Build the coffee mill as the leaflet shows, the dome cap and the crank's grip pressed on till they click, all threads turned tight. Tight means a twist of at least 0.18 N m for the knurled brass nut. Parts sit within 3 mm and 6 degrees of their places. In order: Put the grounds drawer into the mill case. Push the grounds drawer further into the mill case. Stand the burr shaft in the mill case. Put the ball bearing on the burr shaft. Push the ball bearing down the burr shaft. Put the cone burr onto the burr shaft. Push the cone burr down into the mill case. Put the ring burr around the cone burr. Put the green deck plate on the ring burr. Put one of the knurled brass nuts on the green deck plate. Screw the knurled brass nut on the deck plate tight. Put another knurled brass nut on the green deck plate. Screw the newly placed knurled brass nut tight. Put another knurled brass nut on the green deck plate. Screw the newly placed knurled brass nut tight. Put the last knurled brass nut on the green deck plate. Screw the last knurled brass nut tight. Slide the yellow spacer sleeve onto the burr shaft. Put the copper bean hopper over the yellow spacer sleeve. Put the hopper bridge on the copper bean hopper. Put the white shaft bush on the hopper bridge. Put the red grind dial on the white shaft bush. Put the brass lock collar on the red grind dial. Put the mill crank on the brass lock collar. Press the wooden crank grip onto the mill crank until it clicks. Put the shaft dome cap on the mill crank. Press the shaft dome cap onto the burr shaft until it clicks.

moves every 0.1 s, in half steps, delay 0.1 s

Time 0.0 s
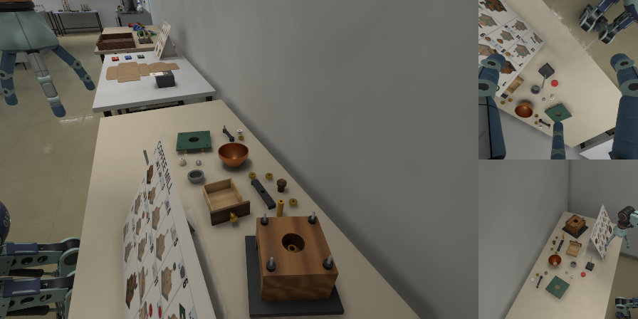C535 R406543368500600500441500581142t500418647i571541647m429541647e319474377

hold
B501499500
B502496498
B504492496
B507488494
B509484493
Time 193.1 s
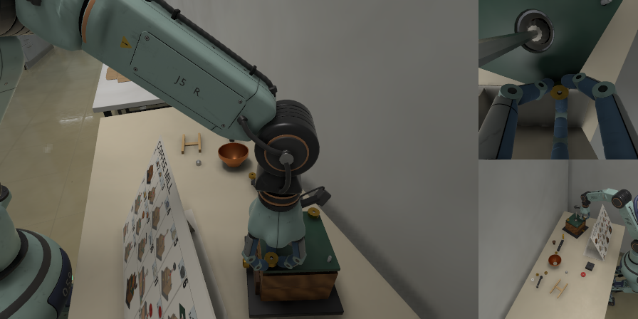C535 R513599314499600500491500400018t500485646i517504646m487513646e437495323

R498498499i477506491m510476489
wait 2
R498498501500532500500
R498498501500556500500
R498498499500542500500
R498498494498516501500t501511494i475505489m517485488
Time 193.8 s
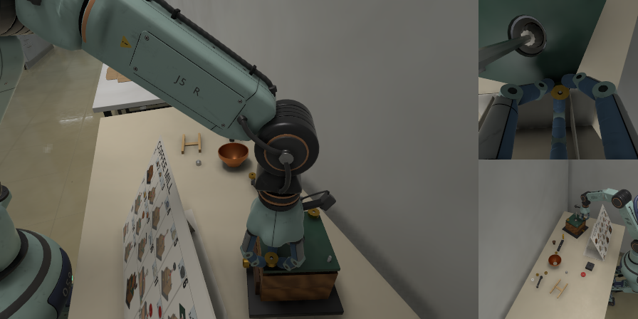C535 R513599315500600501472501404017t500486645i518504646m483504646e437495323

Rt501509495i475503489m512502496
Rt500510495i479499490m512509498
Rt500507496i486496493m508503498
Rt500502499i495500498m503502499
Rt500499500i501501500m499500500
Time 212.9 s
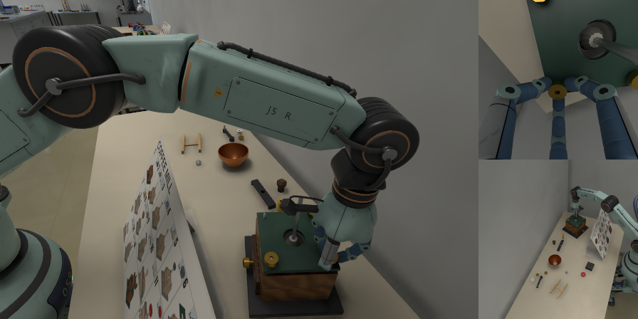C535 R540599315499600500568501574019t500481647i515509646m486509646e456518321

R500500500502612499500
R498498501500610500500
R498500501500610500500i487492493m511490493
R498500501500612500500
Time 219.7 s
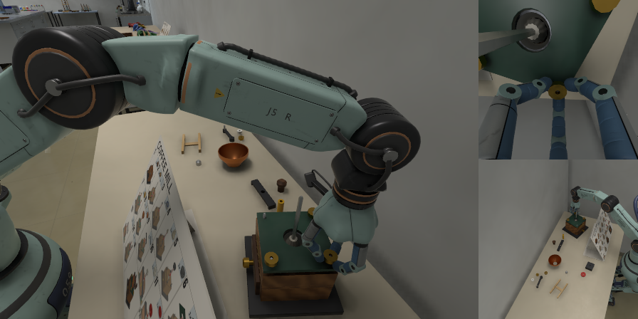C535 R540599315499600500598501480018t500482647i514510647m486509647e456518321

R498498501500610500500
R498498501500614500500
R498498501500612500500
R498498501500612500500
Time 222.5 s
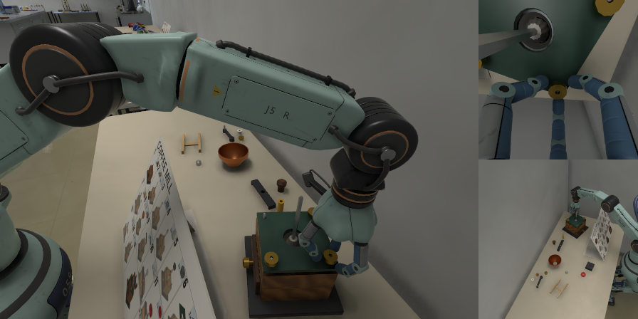C535 R540599315500600500600500504032t500476646i521512647m480512647e455517321

R501502502500390500500
R501500502500390500500
R501500502500388500500
R500500500500388500500
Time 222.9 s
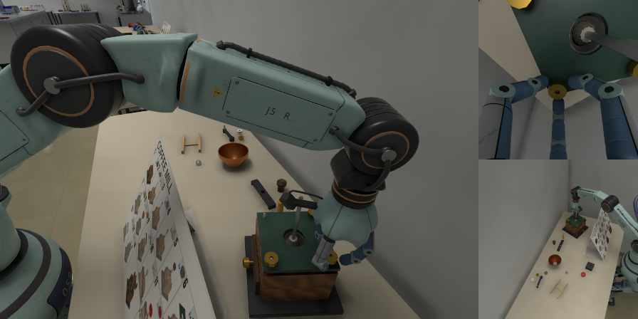C535 R540599315500600500564500577032t500476646i521512647m480512647e456518321

R498500501498388501500
R498500501498390501500
R498500501500390500500
R500500500500390500500
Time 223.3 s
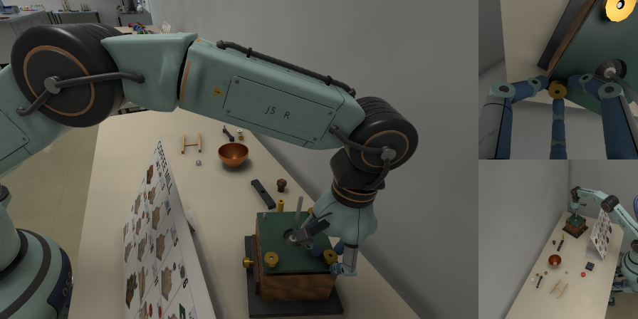C535 R540599315499600500485500599032t500476646i521512647m480512647e456518321

R500500500500390500500t500504500i495497499m504497500
R500500500500388500500
R499500498500398500500t500504500i495497500m504497500
R499500498500434500500t500504500i496498500m505497500
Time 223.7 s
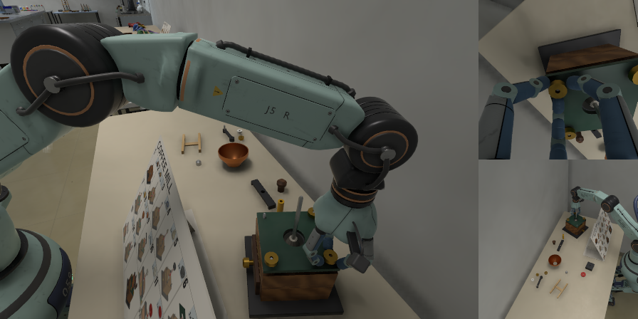C535 R540599315499600500417500556025t500479646i518510646m482510647e456518321

R500500500500476500500t500499500i501500500m505497500
Rt500501500i499498499m502499499
Rt500505498i493495497m506497497
R500500500500508500500t500509496i488492494m509495494
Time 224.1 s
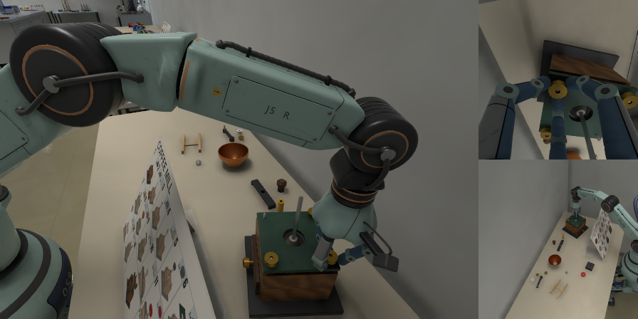C535 R540599315499600500404499529023t500479647i517511647m485508647e455517321

R500500500500548500500m509495495
R501500502500588500500i490493495
R500498500500606500500t500508497i489494495
R502498499500610500500t500509496i488493494m509493495
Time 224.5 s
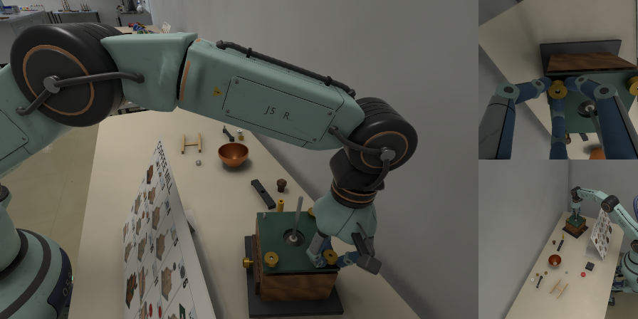C535 R540599315499600500420500560020t500481646i516509646m486509646e455518321

R502498499500610500500t500511496i486493493m511492494
R500498500500610500500t500511495m511491493
R500500500500610500500
R500498500500614500500
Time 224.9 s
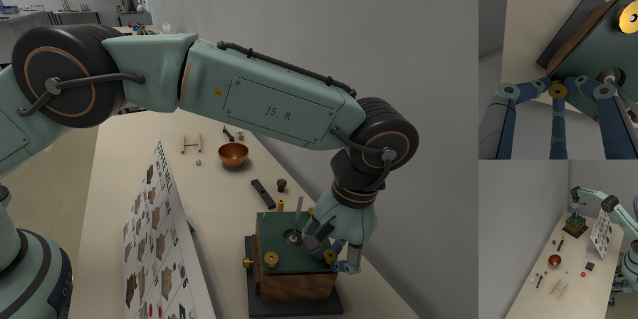C535 R540599315499600500489500599019t500481646i515509646m486509646e456518321

R500498500500612500500
R500498500500610500500
R499498498500610500500
R499498498500610500500
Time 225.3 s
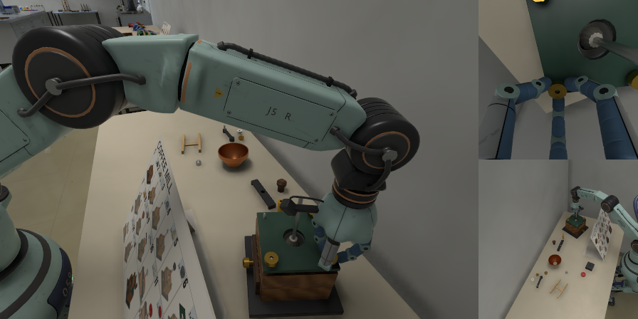C535 R540599315499600500567500574019t500481646i515509646m486508646e456518321

R498498501500610500500
R498498501500612500500
R498498501500610500500
R498498501500610500500
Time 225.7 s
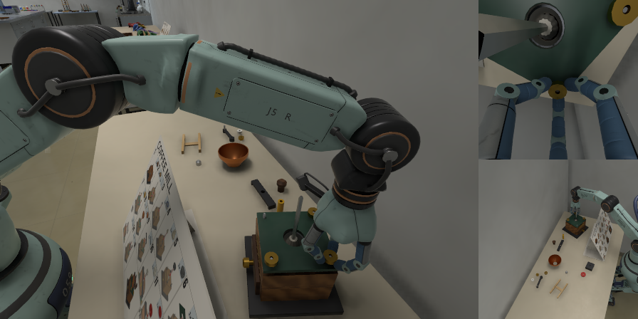C535 R540599315499600500600501500019t500481646i515510646m486508646e456518321

R498498501500612500500
R498498501499610498500i487491493m511490493
R498498501499612498500
R498498501500610500500
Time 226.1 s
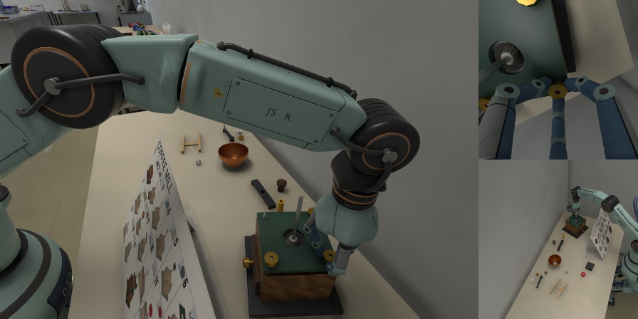C535 R540599314500600500567500426019t500481646i515510646m486508646e456518321

R499498502500610500500
R499498502500612500500
R499498502502612499500
R499498502502614499500
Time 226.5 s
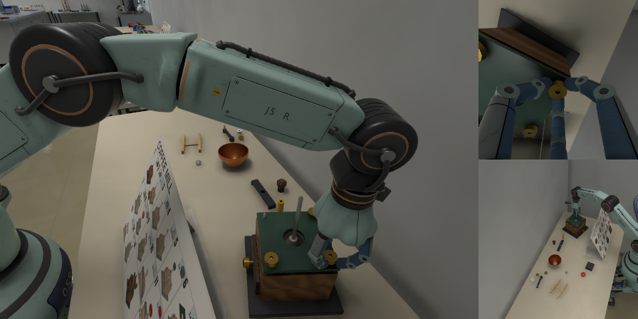C535 R540599314500600500491500400019t500482646i515509646m486508646e455517321

R499498502500610500500
R501498502500610500500t500508497i490493495m508492495
R501498502500612500500t500503499i496498499m503497499
R501498502500596500500t500499500i501501500m499501500
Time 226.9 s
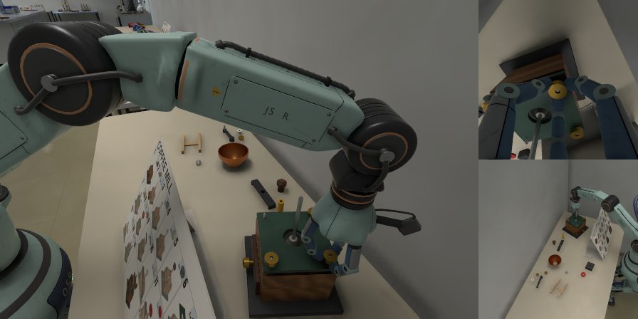C535 R540599315500600500419500441019t500481646i515509646m486508646e455517321

R501498502500518500500t500497500i502502500m497502500
R500500500500434500500t500496499i502503499m497501499
R500500500500396500500t500497500
R499500498500390500500t500499500
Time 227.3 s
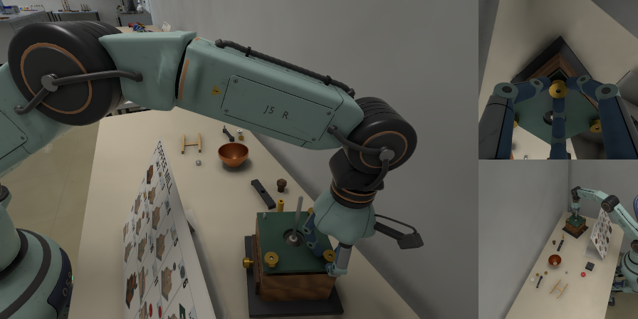C535 R540599315500600500411500454025t500478646i518511647m484510646e455517321

R499500498500388500500i502500500m497501500
R502500499500390500500
R502500499500390500500
R500500500500390500500t500499500
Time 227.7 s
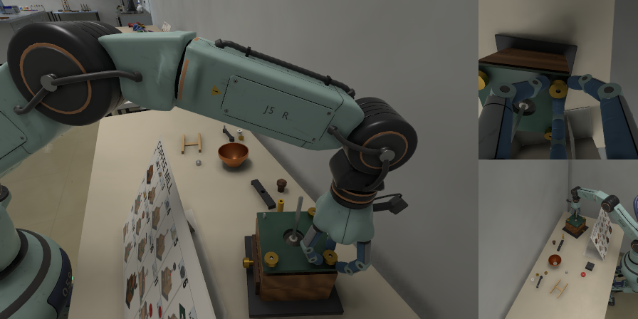C535 R540599315500600500465500406029t500477646i519512646m482511646e455517321

R500500500500390500500
R502500499500388500500
R502500499500390500500
R500500500500390500500
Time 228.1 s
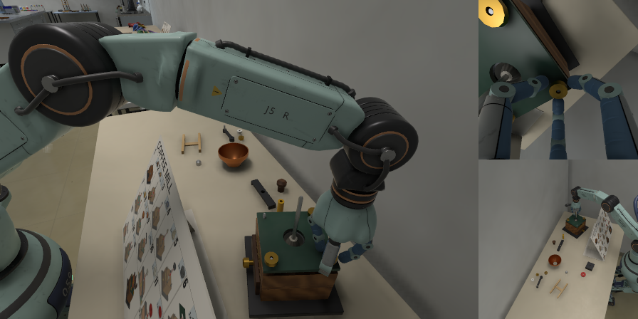C535 R540599315500600500555500416031t500476646i520512646m480511646e455517321

R500500500500392500500
R500500500500390500500
R500500500500390500500
R501500502498388501500
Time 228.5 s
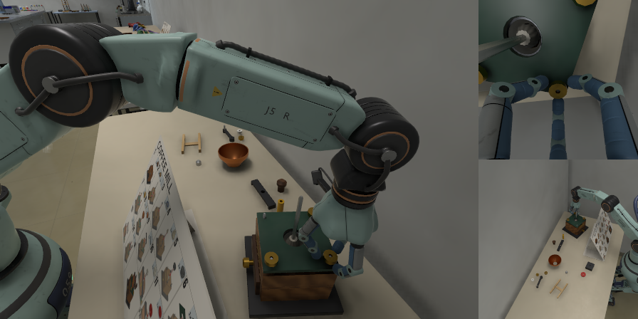C535 R540599315500600500599500483031t500476646i520512646m480511646e455517321

R501500502498388501500
R501500502500386500500
R500500500500390500500
R500500500500390500500
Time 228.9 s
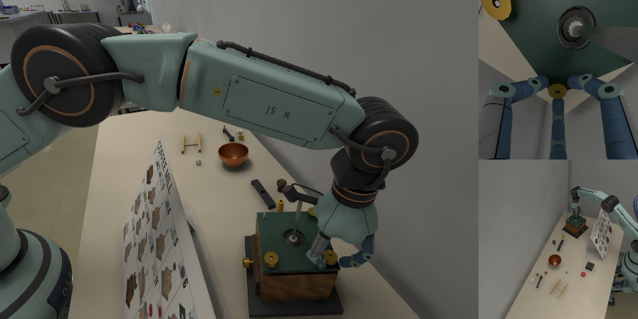C535 R540599315500600500578500563031t500476646i520512646m480511646e456518321

R501500502500390500500
R500500500500388500500
R498502501500388500500
R498502501500392500500
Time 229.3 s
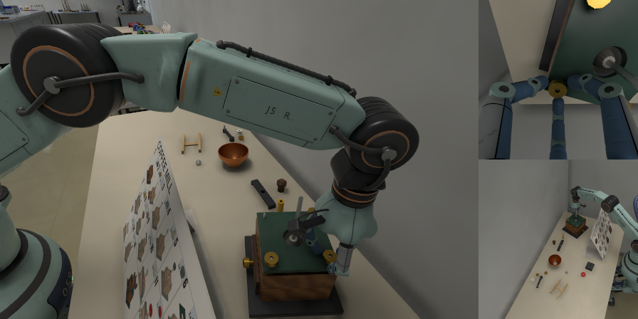C535 R540599315500600500505500600031t500476646i520512646m480511646e456518321

R498500501500390500500
R500498500500388500500t500504500i496498500m503498500
R500498500500390500500
R500500500499396498500t500504500i496498500
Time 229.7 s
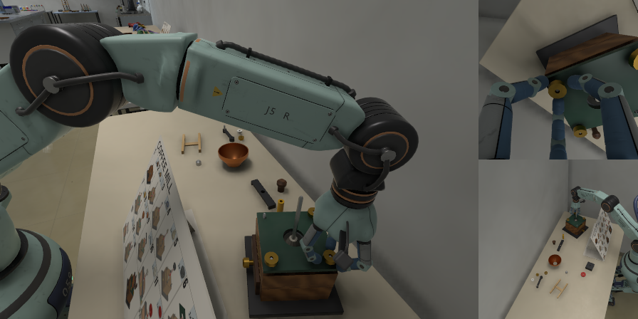C535 R540599315499600500430499572029t500477646i520511647m481511646e456518321

R500502500499436498500t500504500i496498500m503498500
R500500500t500499501i500499500m503498501
Rt500499500m503498501
Rt500501499i499498499m500501500
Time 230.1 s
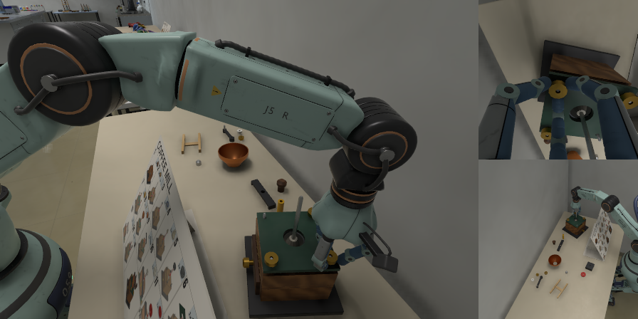C535 R540599315500600500404500529023t500480647i517511647m484509646e455517321

R500500500500508500500t500506498i493495497m505497497
R500500500500542500500t500510497i488493495m509495495
R500500500500578500500t500509497
R501500502500596500500i489494495
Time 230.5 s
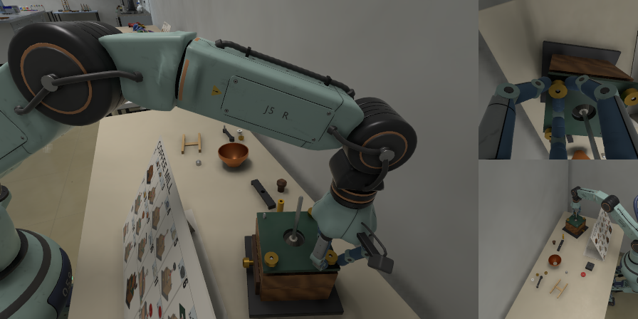C535 R540599315500600500409500542020t500481647i516509647m486509646e455517321

R501500502500598500500t500509496i488494494m509493495
R500500500500600500500t500510495i486493493m510492494
R500500500500600500500t500511495i485493492m511492493
R500498500500600500500
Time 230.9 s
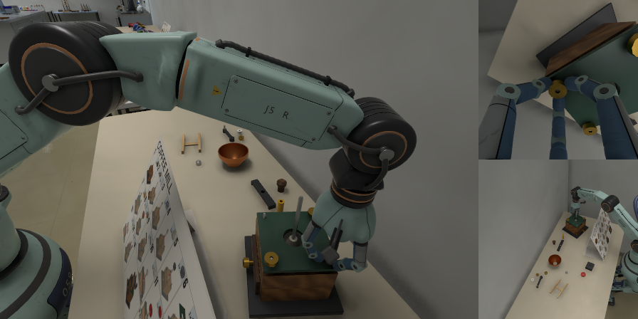C535 R540599315500600500461500592019t500481647i516509647m486509646e455517322

R502498499500600500500
R500498500502602499500
R500498500502600499500
R500498500500602500500
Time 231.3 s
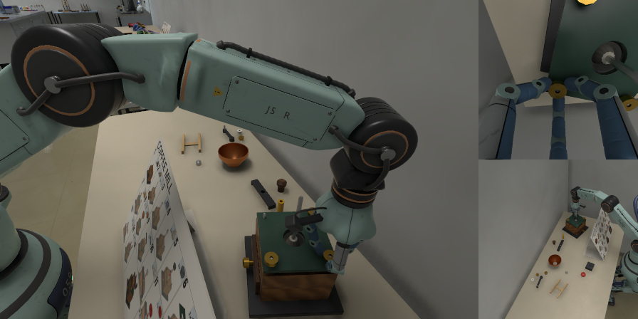C535 R540599315500600500534500594019t500481646i515509646m486509646e455517321

R500498500500600500500
R500498500500602500500
R500498500502600499500
R500498500502600499500m511491494
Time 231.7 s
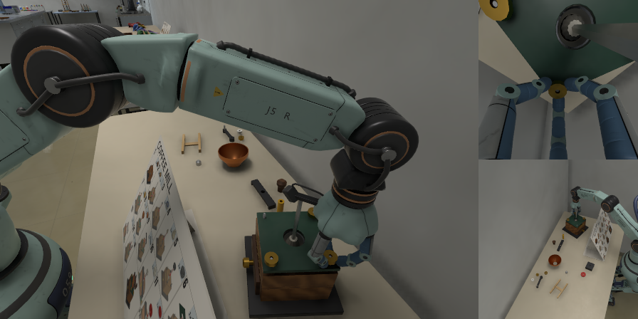C535 R540599315500600500590501544019t500481646i515510646m486509646e456518321

R500498500500602500500
R498498501500600500500
R498498501500600500500
R498498501500602500500
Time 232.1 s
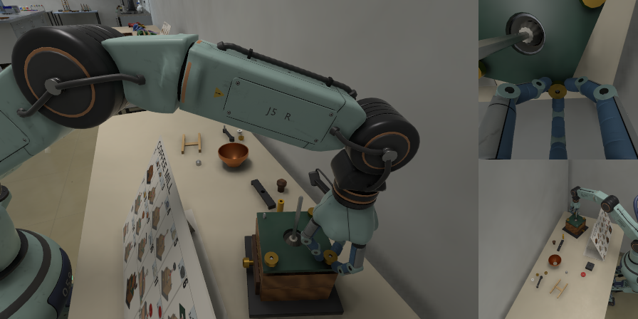C535 R540599315499600500598500480019t500481646i515510646m486508646e456518321

R498498501500600500500
R498498501500590500500
R498498501500582500500
R498498501499578498500
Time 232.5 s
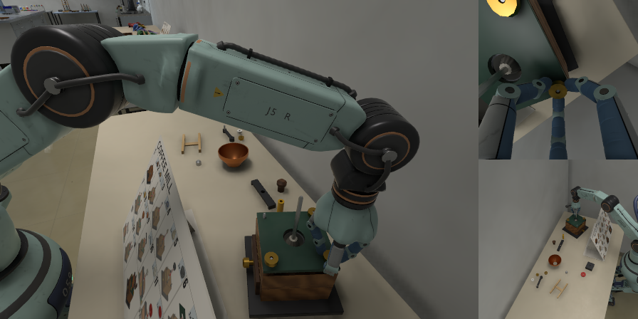C535 R540599314499600500552500415019t500482646i515510646m486509646e456518321

R498498501499578498500
R498498501500578500500t500509496i489493494m508491495
R501498502500570500500t500510495i486493493m509490494
R501498502500546500500
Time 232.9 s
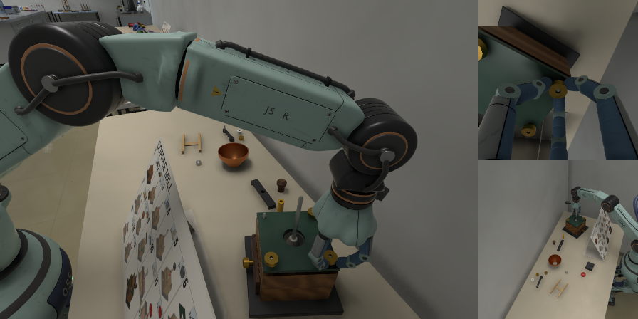C535 R540599314500600500497500400019t500482646i516509646m487510646e455517321

hold
Rt500510495i484496492m508487493
hold
R500498500500506500500t500512494i481495491m510485492
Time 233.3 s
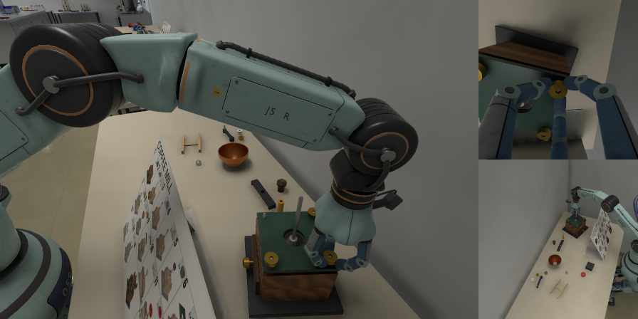C535 R540599315499600500477500403019t500482646i516508646m487511646e455517321

R500498500500534500500t500514493i479494489m512483490
R500498500500564500500
R499498502500578500500t500515493
R499498502499580498500m512482490
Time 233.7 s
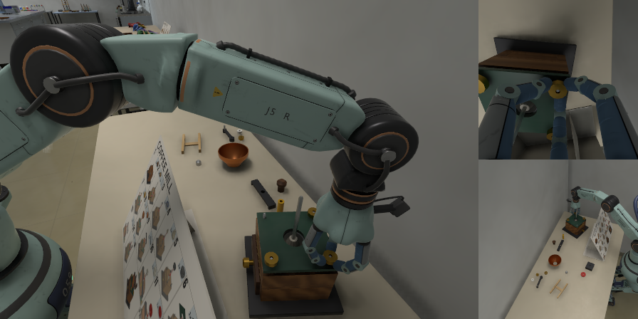C535 R540599315499600500454499411018t500482646i515509646m487511646e456518321

R501498502499580498500
R501498502500580500500i479495490m509479490
R500498500500582500500i478497490m508478490
R499498502500576500500i479500490m508476489
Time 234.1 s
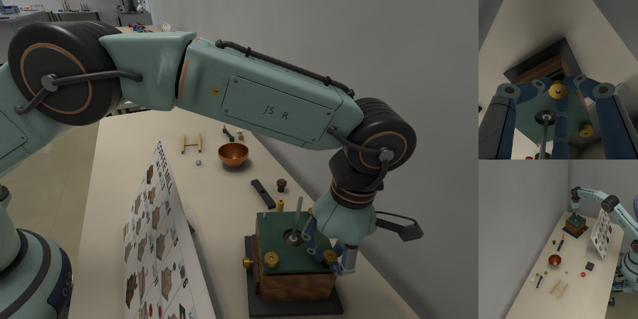C535 R540599314500600500412500452019t500482646i516505646m489513646e455517321

R499498502500550500500i477502490m512481490
Ri476505490
Ri475506490m511479489
hold
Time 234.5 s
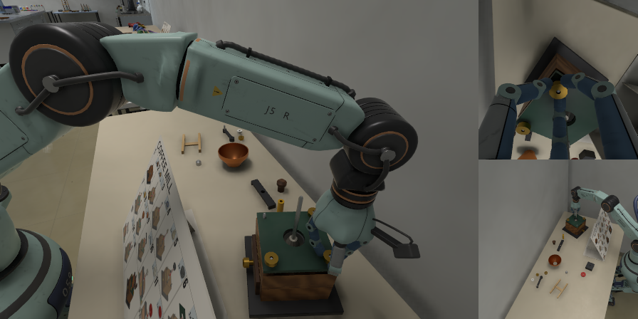C535 R540599315500600500401500486019t500483646i517502646m486511646e455517321

Rt500510495i482502493m511486492
Rt500504498i494500498m503494498
Rt500499500i501501500m499500500
Rt500497500i502502500m497501500
Rt500495500i503504500m495502500
R498500501t500492500i506508500m491502500
Rt500494500i506509500m493501500
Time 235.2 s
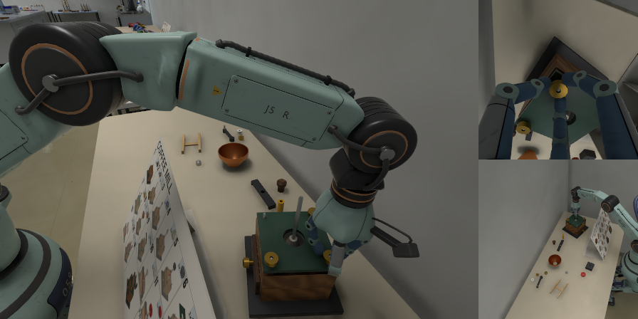C535 R540599315500600500401500486025t500479646i521503646m484513646e455517321

Ri502507500
Ri499504500
hold
hold
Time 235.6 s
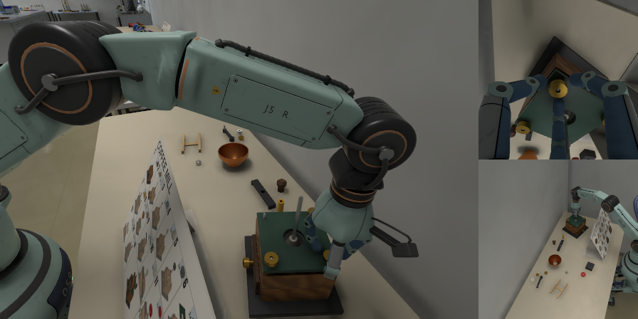C535 R540599315500600500401500486037t500474646i524512646m477514646e455517322

R502500499500486500500t500501500i498500500m502498499
R503500497501464502500t500505498i494497498m507495497
R501500498501434502500t500501500i498500500m502498500
R500502500502410499500t500504499i494497498m506497498
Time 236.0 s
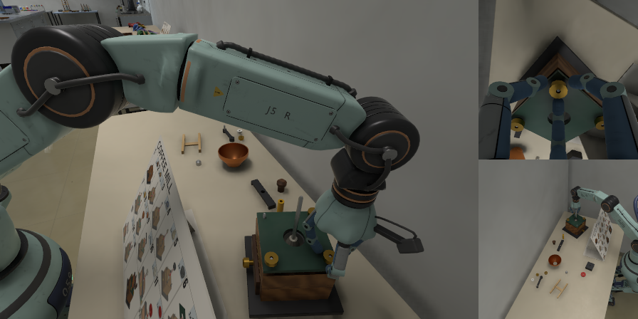C535 R540599315499600500405499467030t500476645i520511645m481511645e456518321

R501502502502398499500t500499501i500500501m500500501
R500500500500394500500t500504499i495497498m505497498
R500500500500392500500t500502501i499499502m501499502
R500500500500402500500m497502501
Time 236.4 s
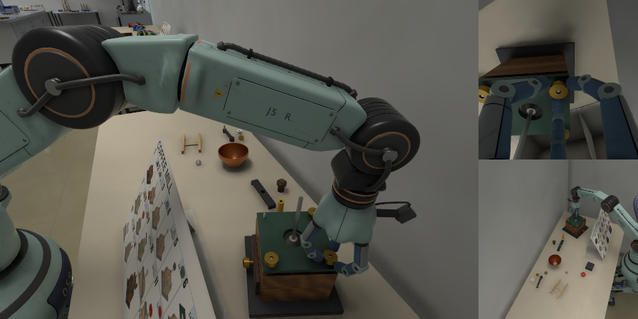C535 R540599315499600500455500411025t500478645i517510645m483510645e456518321

R500500500500440500500t500502501i503502501
R500500500500476500500t500504500i503502500
Rt500504500
Rt500501500i499499500m501500500
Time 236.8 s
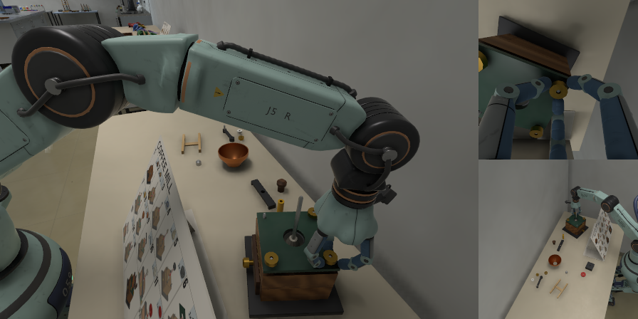C535 R540599315499600500491500400027t500481646i520511646m480512646e456518321

Rt500503498i493496498m506497498
Rt500507496i488493495m511494495
Rt500510495i487493494m512493494
R500500500500506500500t500511495i487493493m512493494
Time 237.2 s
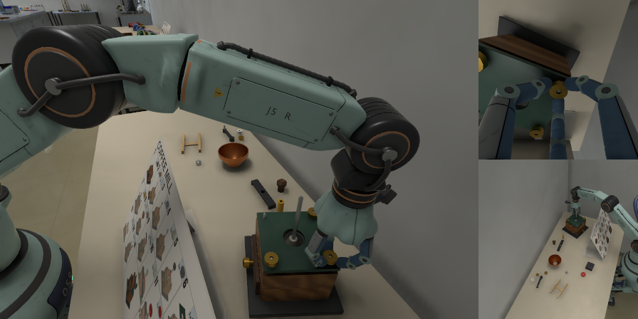C535 R540599315499600500491500400020t500482646i516509645m484509645e456518321

R500500500500536500500t500515493i482490490m516490491
R500500500500570500500t500516492i482490489m517490490
R500500500500586500500i481491489
R500498500500584500500i480494489m515487490
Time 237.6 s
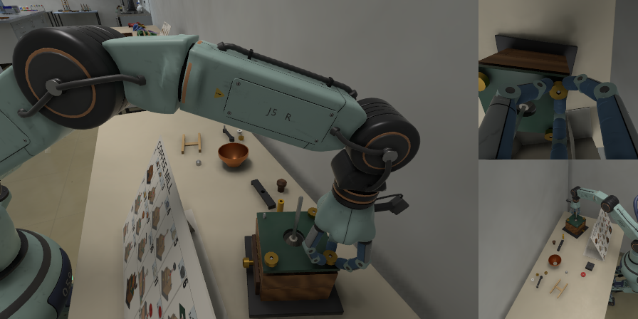C535 R540599315499600500457500410018t500484645i516505645m487512644e456518321

R499498498500552500500i479497489m513484490
Ri477500489m511481490
Ri477502490m509479491
hold
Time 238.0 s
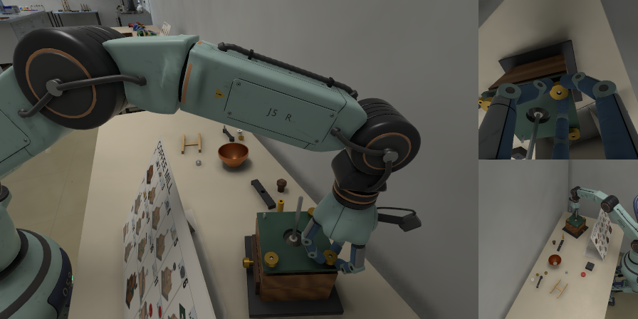C535 R540599315499600500432500427018t500484645i517502644m489515644e456518321

R498498499500506500500i476503489m509477490
R498498499500528500500i476504490m508476490
R498498499500548500500i475505489
R498498501500536500500t501515492i475506490m508474490
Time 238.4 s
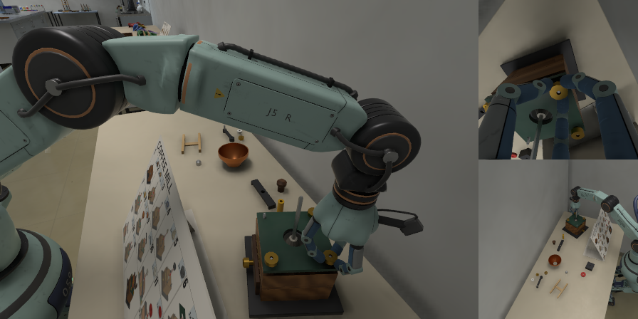C535 R540599314499600501423500436018t500483645i516503644m489515644e456518321

R497500505500516500500t501516491i481500491m507474489
hold
Rt501517491i484499492m508473488
Rt501513494i489497495m508481492
Rt500504498i496500498m503494498
Rt500499500i501501500m499500500
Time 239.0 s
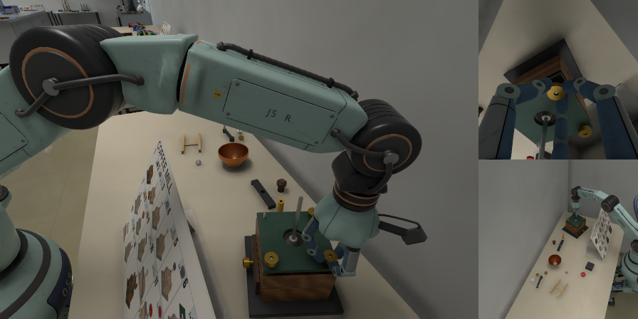C535 R540599314500600500416500446017t500483645i512508644m488514644e456518321

Rt500497500i502502500m497501500
Rt500495500i502503500m494501501
hold
R501500502m498500500
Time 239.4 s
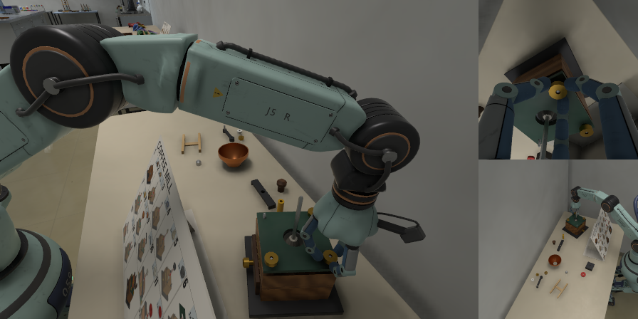C535 R540599315500600500416500446025t500479646i517509644m486516644e456518321

hold
Ri499501499
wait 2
R500480500500496500500
R500458500500490500500
